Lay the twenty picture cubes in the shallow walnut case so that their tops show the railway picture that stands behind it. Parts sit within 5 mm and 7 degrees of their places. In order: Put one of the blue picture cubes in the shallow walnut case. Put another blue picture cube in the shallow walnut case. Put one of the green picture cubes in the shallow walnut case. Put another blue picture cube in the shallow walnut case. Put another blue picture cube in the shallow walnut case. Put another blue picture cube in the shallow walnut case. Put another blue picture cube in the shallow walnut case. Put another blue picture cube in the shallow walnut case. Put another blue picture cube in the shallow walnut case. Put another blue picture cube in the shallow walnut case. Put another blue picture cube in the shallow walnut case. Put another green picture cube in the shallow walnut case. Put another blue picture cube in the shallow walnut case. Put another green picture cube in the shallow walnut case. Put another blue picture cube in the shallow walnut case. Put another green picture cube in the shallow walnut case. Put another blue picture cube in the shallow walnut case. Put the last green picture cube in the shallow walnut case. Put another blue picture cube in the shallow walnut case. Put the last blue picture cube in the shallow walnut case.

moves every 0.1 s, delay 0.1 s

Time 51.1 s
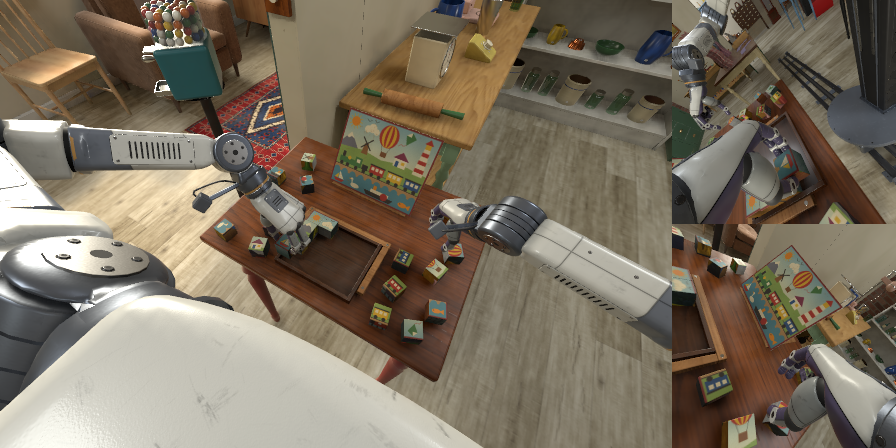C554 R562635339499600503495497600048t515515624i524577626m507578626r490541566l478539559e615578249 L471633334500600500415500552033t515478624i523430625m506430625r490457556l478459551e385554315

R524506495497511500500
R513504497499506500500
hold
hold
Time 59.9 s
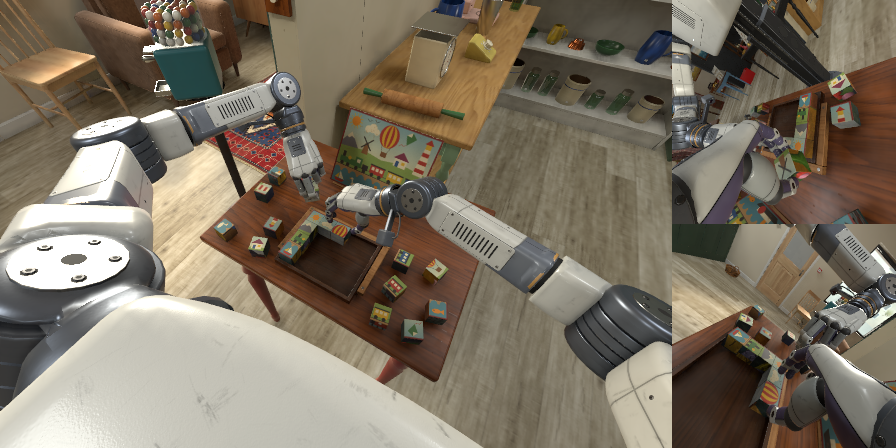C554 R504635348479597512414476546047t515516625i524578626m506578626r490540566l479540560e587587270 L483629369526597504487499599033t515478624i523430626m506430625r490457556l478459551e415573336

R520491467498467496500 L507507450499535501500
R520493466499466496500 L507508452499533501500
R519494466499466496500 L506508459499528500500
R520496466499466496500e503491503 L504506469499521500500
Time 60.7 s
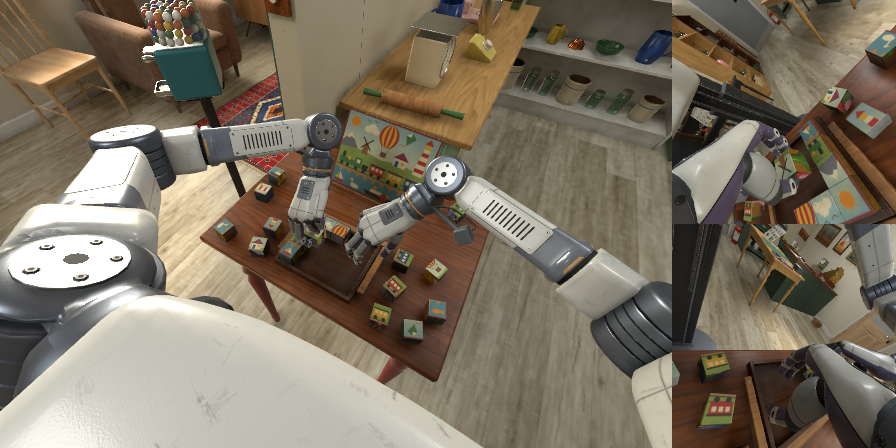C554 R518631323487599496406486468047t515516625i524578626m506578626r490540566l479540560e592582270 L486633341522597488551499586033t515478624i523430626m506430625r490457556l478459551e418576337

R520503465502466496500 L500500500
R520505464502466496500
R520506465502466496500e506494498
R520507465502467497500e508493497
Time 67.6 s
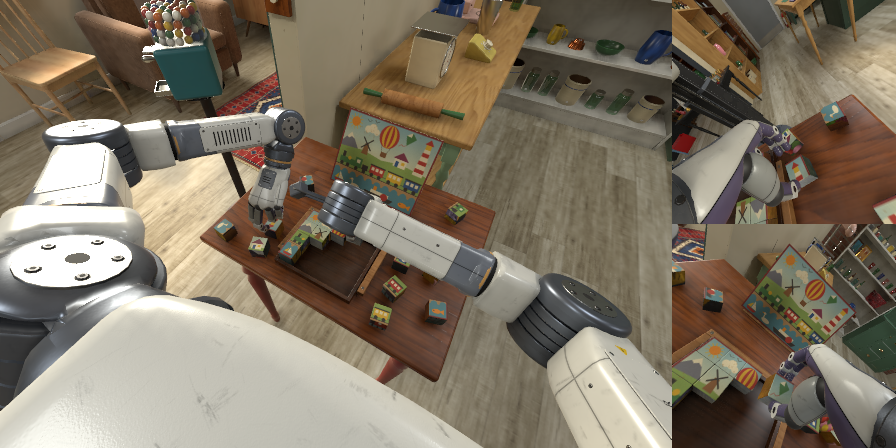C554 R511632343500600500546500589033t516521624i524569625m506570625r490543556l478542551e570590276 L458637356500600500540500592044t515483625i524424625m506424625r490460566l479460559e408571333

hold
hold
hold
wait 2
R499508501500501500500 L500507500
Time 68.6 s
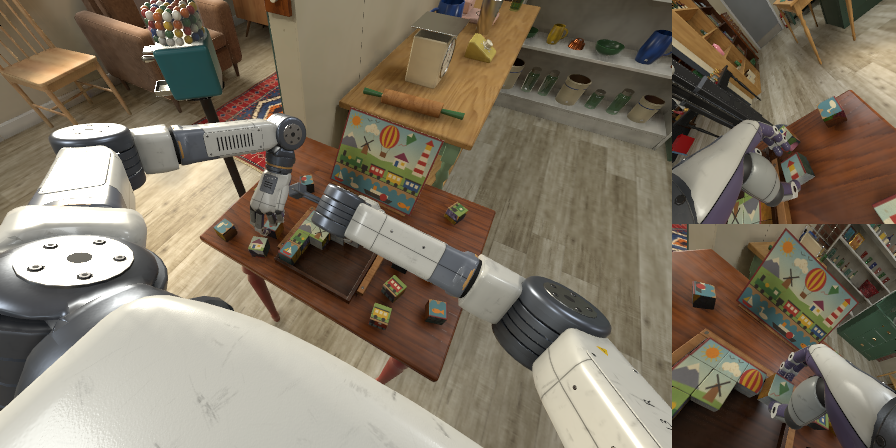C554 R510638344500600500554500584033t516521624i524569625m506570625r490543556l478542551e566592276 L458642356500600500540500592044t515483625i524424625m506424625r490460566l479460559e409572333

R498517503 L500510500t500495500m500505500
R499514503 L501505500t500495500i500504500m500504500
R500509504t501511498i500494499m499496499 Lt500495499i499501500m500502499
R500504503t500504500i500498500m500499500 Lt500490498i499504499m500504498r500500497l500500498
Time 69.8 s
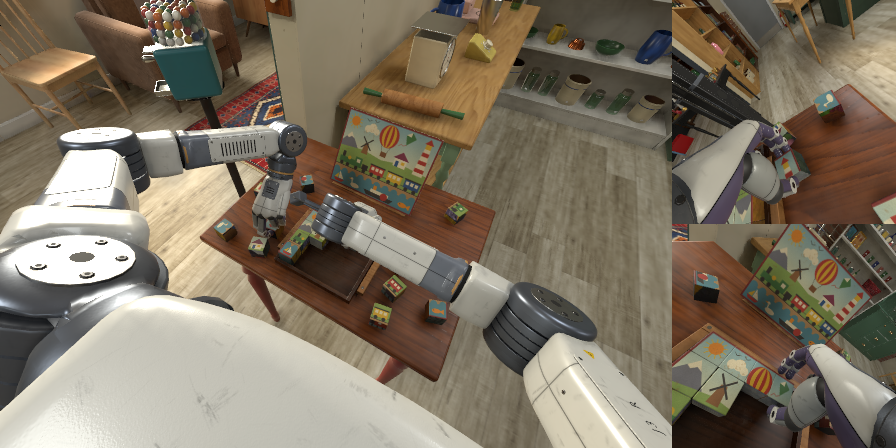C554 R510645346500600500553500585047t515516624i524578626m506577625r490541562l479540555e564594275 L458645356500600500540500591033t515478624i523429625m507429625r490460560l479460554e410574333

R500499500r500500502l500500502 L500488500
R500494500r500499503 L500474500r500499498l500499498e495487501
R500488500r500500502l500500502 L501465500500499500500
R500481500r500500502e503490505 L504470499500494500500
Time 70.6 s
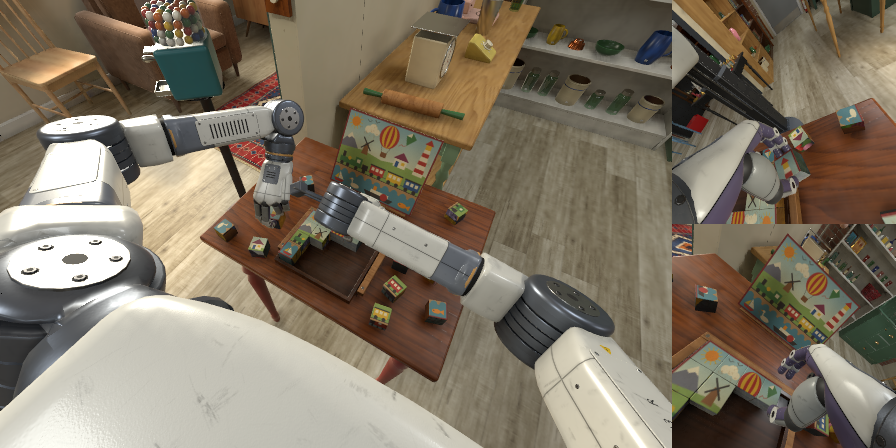C554 R512636345500600501550500587047t515516624i524578626m506578625r491540566l479539559e567591276 L462633355500600500521500598033t515477624i523429625m506429625r490458556l478458551e408569333

R537490483502472506500e567495474 L525492493500465500500
R542490481502469507500e573491466 L525493493500465500500
R543492480501468507500 L525494493500465499500
R542496481500467507500 L524495493500465499500
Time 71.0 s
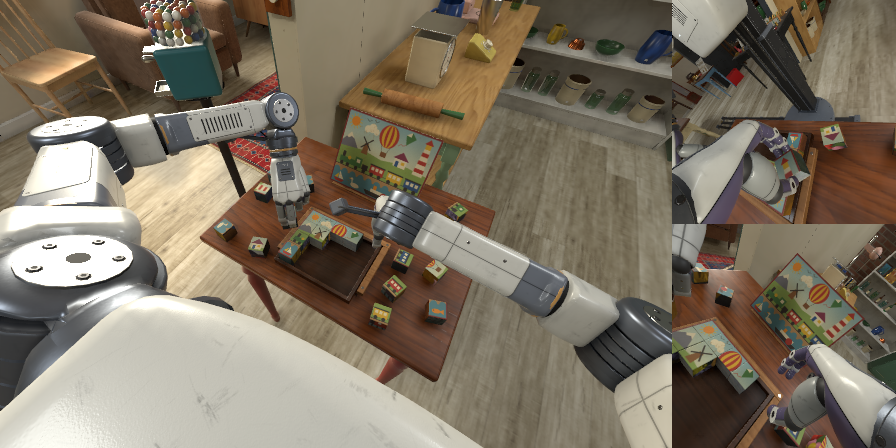C554 R524632340492600501517500599047t515516624i524578626m506578625r491540566l479539559e589589267 L471630352499600500475499597033t515477624i523429625m506429625r490458556l478458551e405569332

R542499481499467507500 L523495493500465499500
R542502482499467507500 L524496493500465499500
R542505482498468507500 L524497494500465499500
R543509483497468507500 L524498493500465499500e488491492
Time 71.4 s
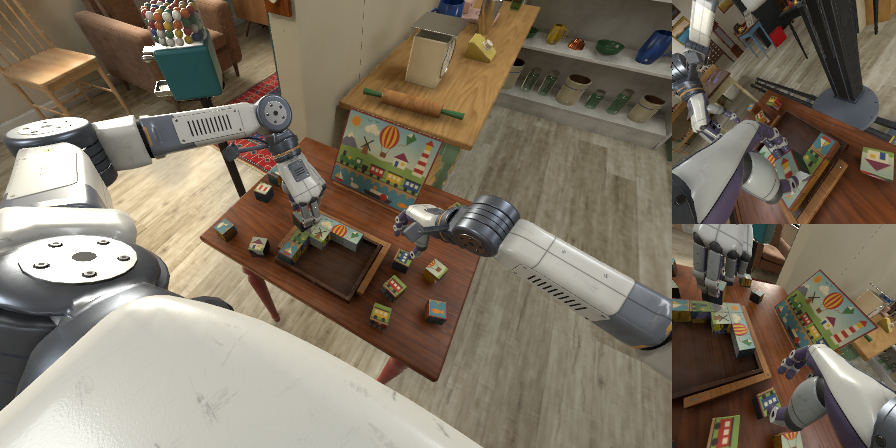C554 R540632332485599495473501596047t515516624i524578626m506578625r491540566l479539559e610584252 L480628350499600500435500576033t515477624i523429625m506429625r490458556l478458551e401567329

R541511484497469506500 L524498494500466499500e489490493
R535511487497474505500 L524498494501466499500
R526509490498480504500 L524499494501465500500
R515506494499488503500 L524501492500465500500
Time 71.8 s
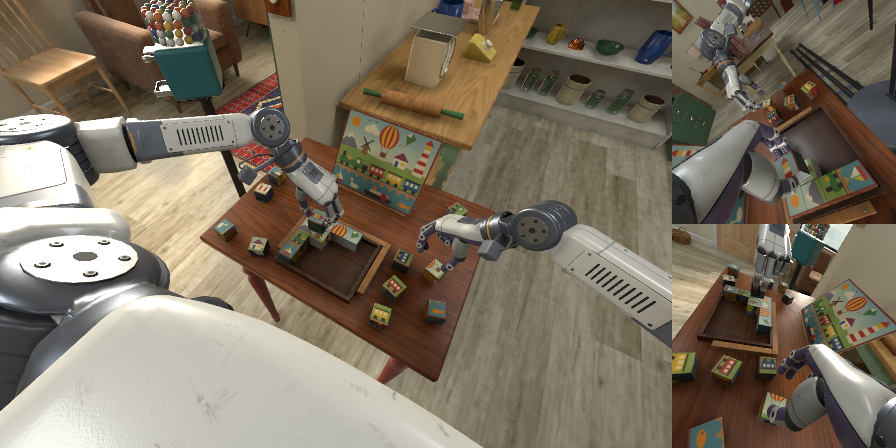C554 R554636326482597485440501580047t515516624i524578626m506578625r491540566l479539559e618579244 L490628347500600500408500539033t515477624i523429625m506429625r490458556l478458551e397565326

R508504497499493502500 L524501493500465500500
L524502493501465499500
L525502493501465499500
R500500500 L525503492500465499500
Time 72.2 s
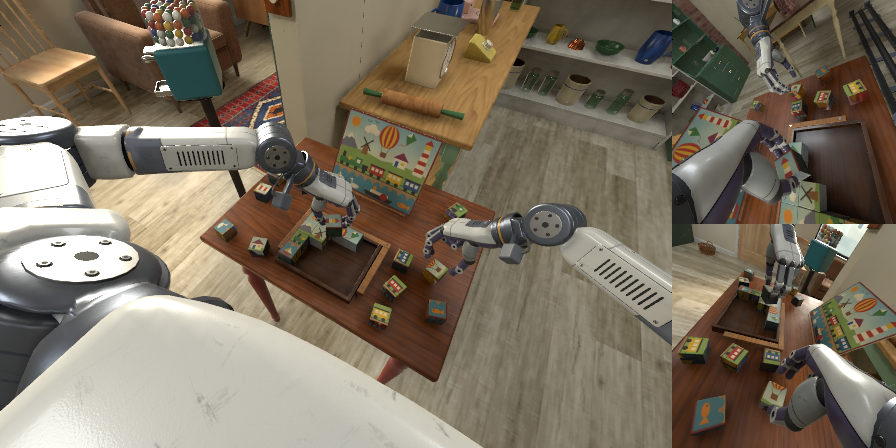C554 R557637324481597483433500574047t515516624i524578626m506578625r491540566l479539559e618581242 L499628345499600500400499494033t515477624i523429625m506429625r490458556l478458551e397565326

L525503492500465500500
L525504494500465500500
L525504494501464500500
L525505494501464499500
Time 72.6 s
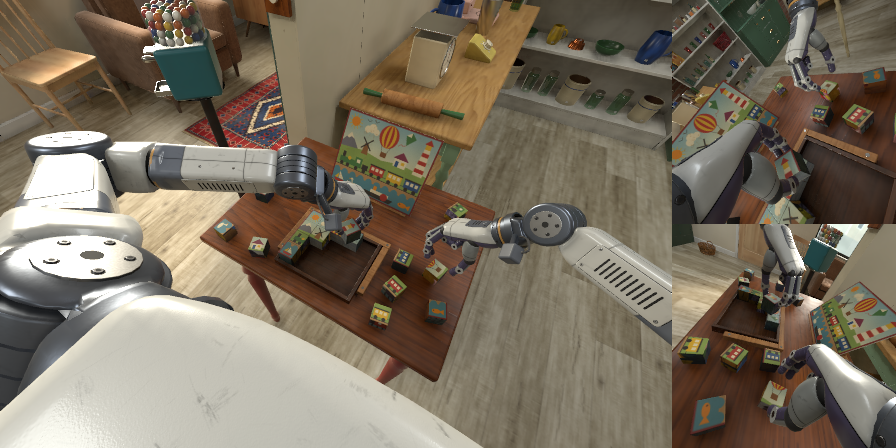C554 R557637324481597482433500574047t515516624i524578626m506578625r491540566l479539559e618581243 L508630342499600499413499451033t515477624i523429625m506429625r490458556l478458551e403572329

L524505494501466500500
L520505495500471500500e540531508
L515504496500478501500
L509503498500486501500
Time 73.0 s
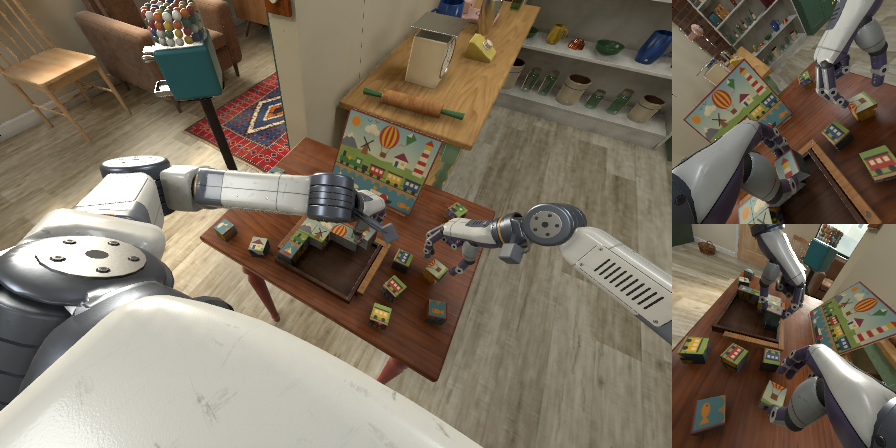C554 R557637324481597482433500574047t515516624i524578626m506578625r491540566l479539559e618581242 L517631340501600500440500420033t515477624i523429625m506429625r490458556l478458551e417586332

L504502499500493501500
L501502500500497500500
hold
L500500500
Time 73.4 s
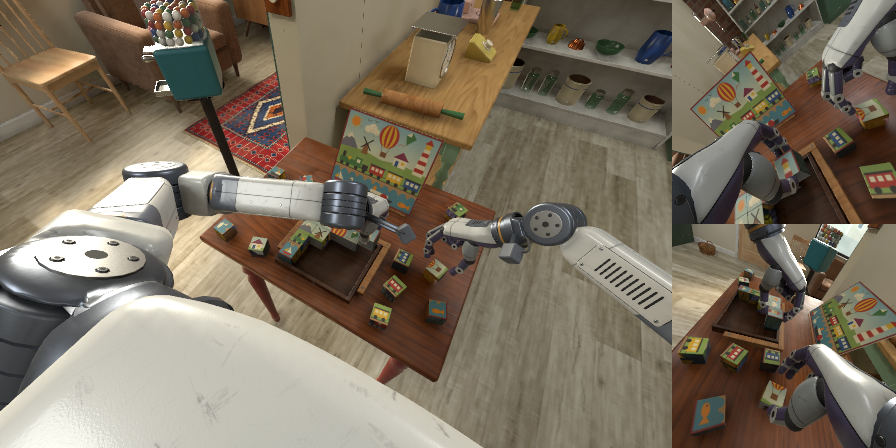C554 R557637324481597482433500574047t515516624i524578626m506578625r491540566l479539559e618581242 L518632339500600500449500414033t515477624i523429625m506429625r490458556l478458551e423590333

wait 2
R500509500 L501508499
R500517500 L501517500500501500500
R500523500 L499522501
R500520500t500505500i500494500m500495500 L496519504
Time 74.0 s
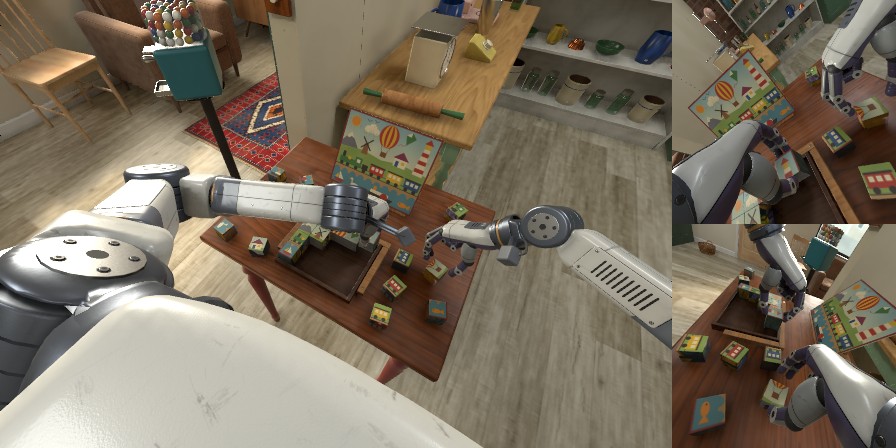C554 R557640324481597482433500574047t515516624i524578626m506578625r491540566l479539559e617582243 L519635339500600500448500414033t515477624i523429625m506429625r490458556l478458551e423591332

R500516500 L496518503
R500510500t500505500i500494500m500495500 L498517503501500500500
R500505500t500504500i500495500m500495500 L501514503
R500503500t500504500i500498500 L502509503t500489498i500505499m500505499
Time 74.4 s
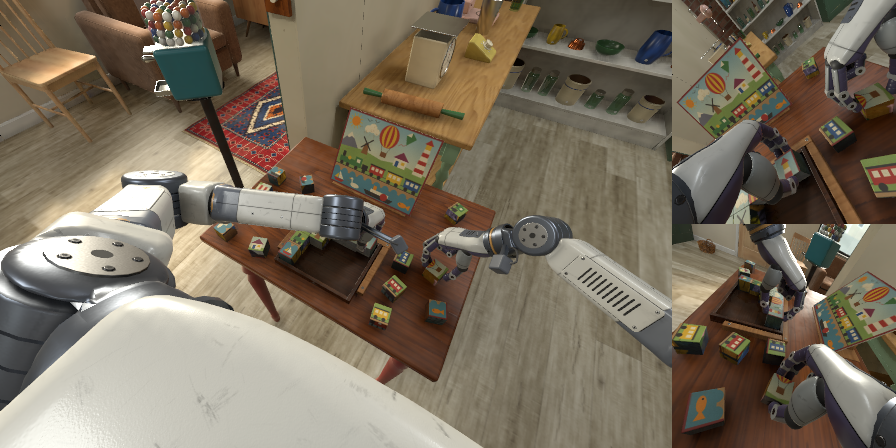C554 R557646324481597482433500574037t515520624i524572626m506573625r491540566l479539559e616585242 L518642340500600500448500415033t515477624i523429625m506429625r490458556l478458551e421592330

Rt500503499i499497499m500499499 L501504502t500496500i500502500m500502500
Rt500509498i499495499m500498499r499500498l500501498 L500502501t500501500i500499500m500499500
Rt501515497i499492498m500495498r500500497l500500497 Lt500503500i500497500m500497500
R500500500r500500497l501500497 Lt500505500i500495500m500495500
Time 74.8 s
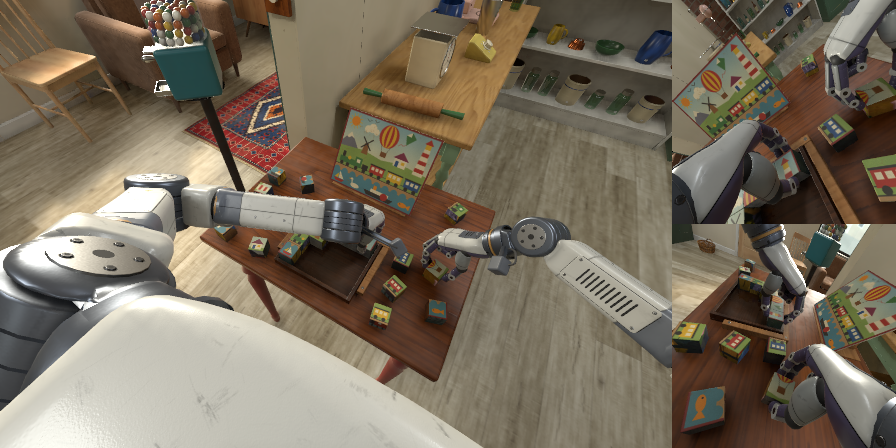C554 R557647324481597482433500574035t515521624i524570626m506571625r490540566l479539559e615586242 L518644341500600501448501415035t515479625i524429625m506429625r490458556l478458551e422593330

Rt501515497i499491498m500493498r500500497l501500498 Lt500505500i500494500m500494500r500500503l500502504
Rr500500497l501501498 Li500496500m500496500r500501504l500501503
Rr500500497l500500498 Lr500502507l501502506
R500499500t502514497r500500497l500500498 Lr500500504l501500503
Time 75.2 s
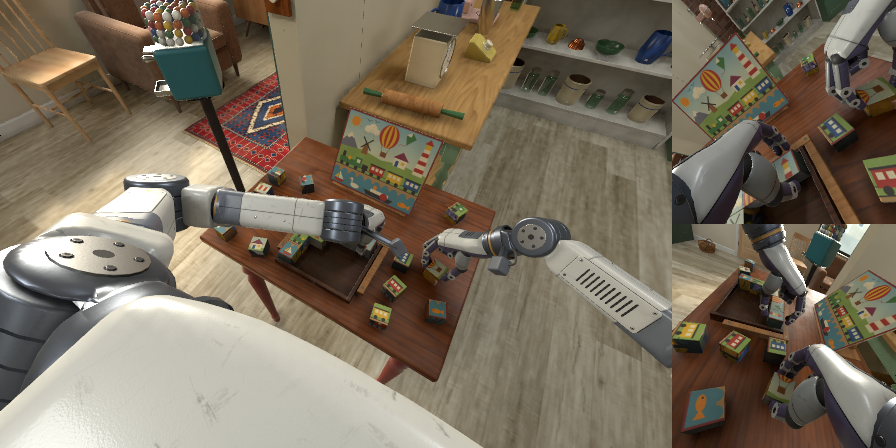C554 R557647324481597482433500574034t515522624i524570625m506571625r490540562l479540556e615586242 L518644341500600501448500415047t515484625i524422625m506422625r490458559l478459553e422593329

R500495500 Lr500499503l500500503
R500487500r500501497l500501498e504491501 L500499500r500500502l500500502
R500474500e507485501 L500494500t500499500r500500502
R499465500e508482501 L500488500
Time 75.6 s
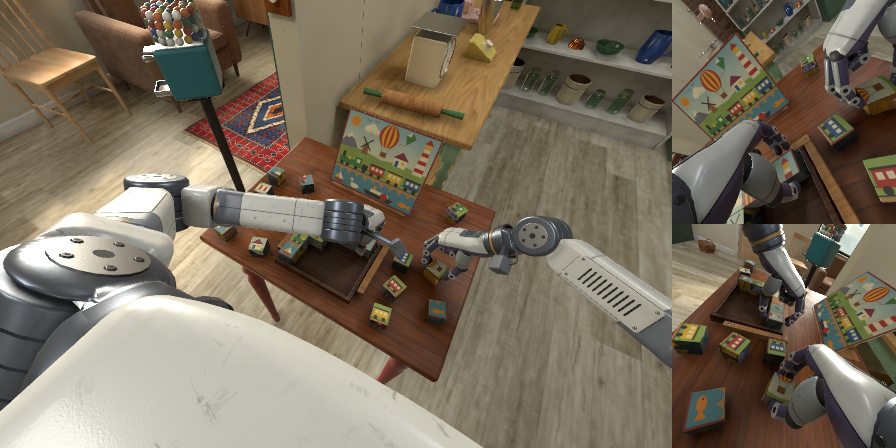C554 R557645324481597483433500574034t515522624i524570625m507570625r491540559l479540553e616585242 L518644341500600501448500415048t515485625i524422625m506422625r490458564l478460557e421593329

R491468502500505500500r499501499l500501499e506485502 L500480500r500501501l501500501
R480480503500512500500e503489504 L498477500500501500500
R464487505500521500500e498493509 L488479500500507500500r500501501
R453487507500527500500r500501499l500501499 L473485500500514500500l500501501
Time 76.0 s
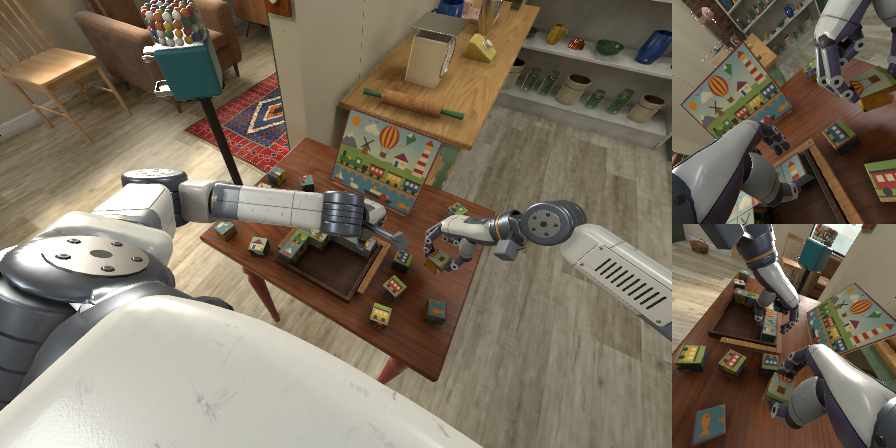C554 R554634325480597484438500579034t515522624i524570625m507570625r490542557l478541552e618579243 L518638341500600501447501415047t515484625i524422625m506422625r490459565l479460559e421591331

R445487508500531500500 L453488500500523500500
R444490508500532500500 L439489499499530501500
R445493508500532500500 L432491499499534501500
R449496508501531500500 L434494499499534500500
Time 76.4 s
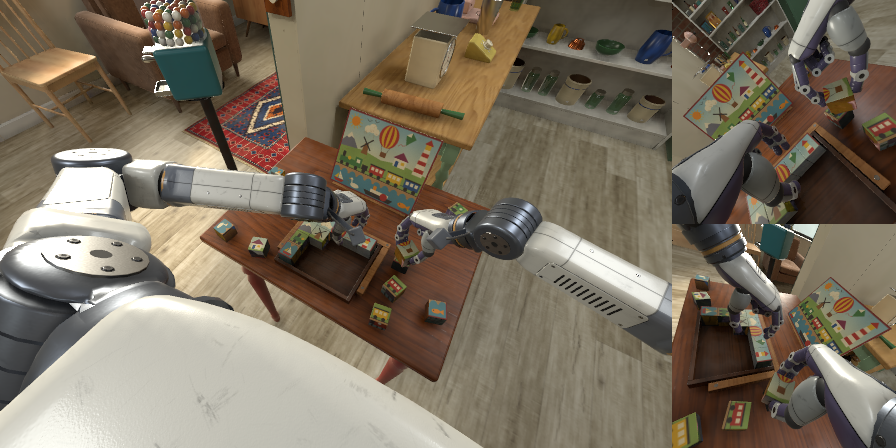C554 R535630328476597492471501596033t515522624i524570625m507570625r490542556l478542551e613580250 L503633341499600501427500432047t515484625i524422625m506422625r490460566l478461560e402576327

R456498508501527500500 L442498499499530499500
R462501507501523500500 L451500501499525499500
R468502506500520500500 L458502501499522499500
R469504505500519500500 L459504501500521500500
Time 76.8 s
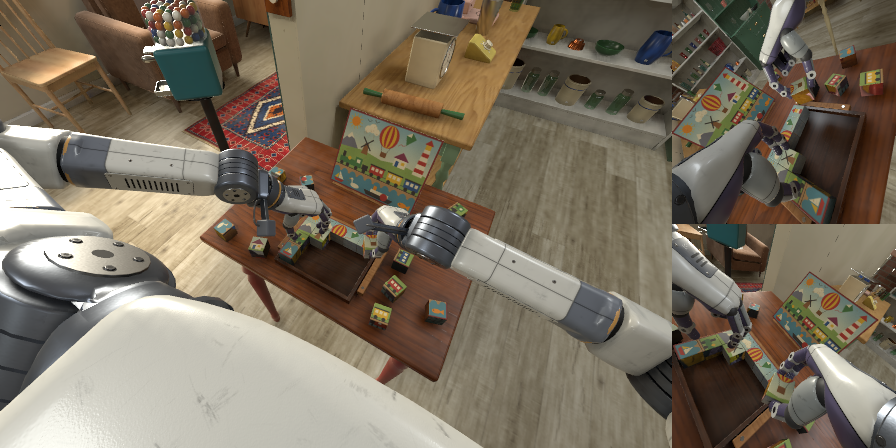C554 R518629331475597502506500600033t515522624i524570625m507570625r490542556l478542551e599589260 L481632341499600500406499466047t515484625i524422625m506422625r490460566l478461560e384552314

R469504505500519500500 L459506500500520500500
R468506504500518500500e458511518 L460508500500520500500
R468506504500518500500e457509517 L461508500500520499500
R470507504500517500500e457508514 L463509500500520499500
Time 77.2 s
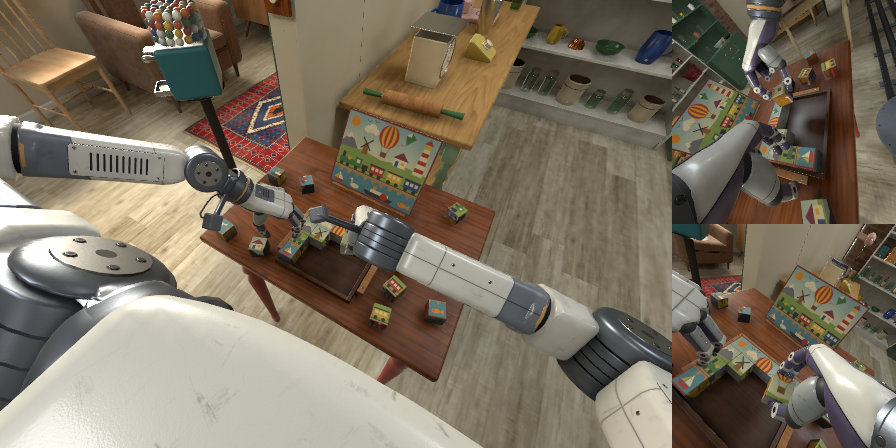C554 R506630333475597508531500595033t515522624i524570625m507570625r490542556l478542551e584595267 L465633341499600500400499491047t515484625i524422625m506422625r490460566l478461560e380543308

R473507504500516500500e459508510 L466508500500518500500
R481505503500511500500 L476507500500513500500
R489503502500507499500 L486504500500508500500
hold
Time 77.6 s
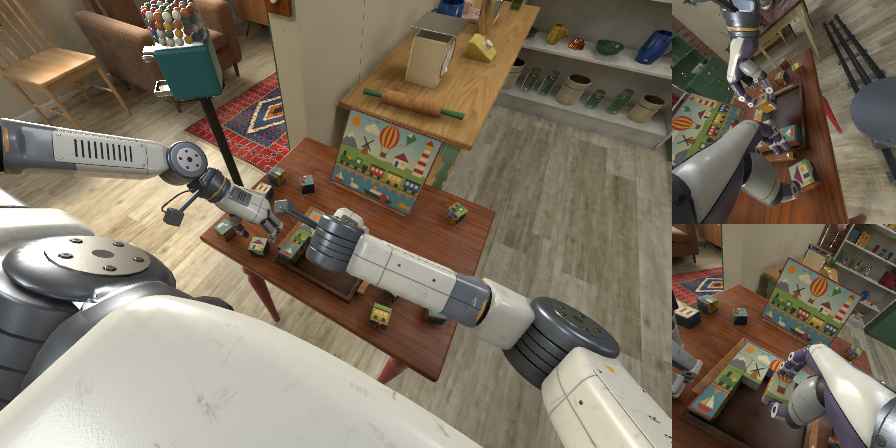C554 R496633335477597513549500587033t515522624i524570625m507570625r490542556l478542551e569597271 L452637341500600501401500514047t515484625i524422625m506422625r490460566l478461560e379540305

hold
R500500500
hold
hold
hold
